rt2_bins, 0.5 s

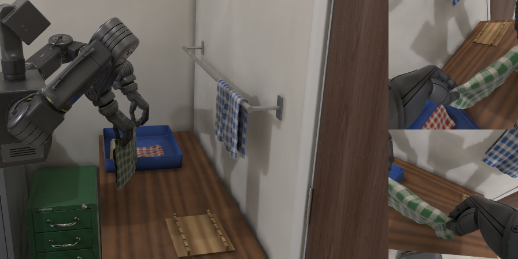R 364 -5 225, -8 23 -97, 83 -52 -19, 0, tips 13 32 103, 18 44 105, 3 45 105, -10 48 102, -23 44 92. L 463 153 225, -23 0 -97, -83 52 19, 0, tips 13 -34 103, 18 -46 105, 3 -47 104, -11 -41 102, -23 -46 92. Base. Camera -13 -1437 781, 38 86 -33, 92 -40 2

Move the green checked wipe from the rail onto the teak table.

0 114 136 104 132 134 128 253 128 128 128 128 128 128 128 128 128 128 128 128 128 128 128 115 136 104 132 133 127 255 128 128 128 128 128 128 128 128 128 128 128 128 128 128 128 128 128 128
